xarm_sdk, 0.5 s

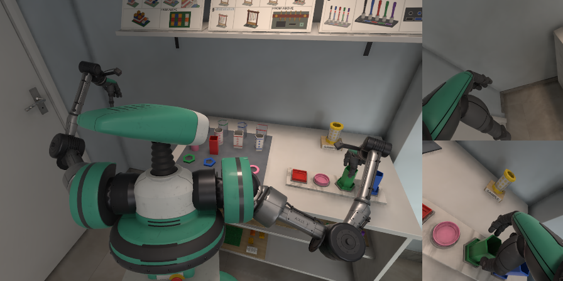R 307 -680 107, 0 -1 -100, 95 -33 0, 51, tips 15 14 124, 24 79 126, 6 80 125, -10 41 64, -22 40 58. L 669 327 287, 0 0 -100, -100 0 0, 96, tips 15 12 123, 21 -106 124, 4 -106 125, -13 -107 122, -28 -104 102. Base. Camera -380 -150 784, 81 2 -59, -1 -100 -5
right.set_servo_cartesian([307.4, -679.6, 107.0, 179.9, 0.4, 71.0])
right.set_gripper_position(452)
right.move_thumb(15.0, 13.5, 124.2)
right.move_index(23.6, 79.5, 125.6)
right.move_middle(6.0, 79.8, 125.4)
right.move_ring(-9.8, 41.3, 63.6)
right.move_little(-21.6, 39.7, 57.6)
left.set_servo_cartesian([668.9, 327.3, 286.7, 179.8, 0.0, -90.1])
left.set_gripper_position(850)
left.move_thumb(15.1, 12.0, 123.1)
left.move_index(21.1, -105.7, 124.2)
left.move_middle(4.0, -106.2, 125.3)
left.move_ring(-12.5, -106.9, 121.6)
left.move_little(-28.1, -104.4, 102.2)
base.move(0.0, 0.0, 0.0)

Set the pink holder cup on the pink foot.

right.set_servo_cartesian([355.2, -580.7, 124.1, 180.0, 0.4, 71.0])
right.set_gripper_position(456)
right.move_thumb(14.4, 13.2, 124.2)
right.move_index(23.6, 79.6, 125.6)
right.move_middle(5.9, 79.9, 125.3)
right.move_ring(-9.8, 40.3, 65.6)
right.move_little(-21.4, 39.4, 59.6)
left.set_servo_cartesian([669.0, 327.6, 286.5, 179.8, 0.0, -90.1])
